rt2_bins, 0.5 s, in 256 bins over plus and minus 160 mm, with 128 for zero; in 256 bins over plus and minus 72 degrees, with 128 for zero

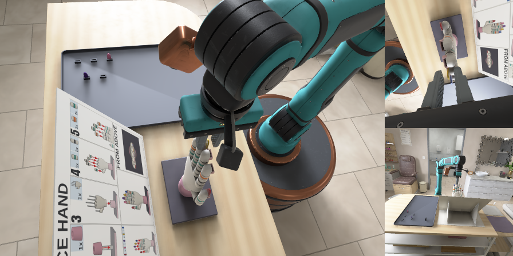R 595 215 282, 0 0 -100, 100 -3 0, 18. Camera 723 382 692, -23 -42 -88, -96 26 12

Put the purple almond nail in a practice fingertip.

0 129 105 140 128 128 132 213
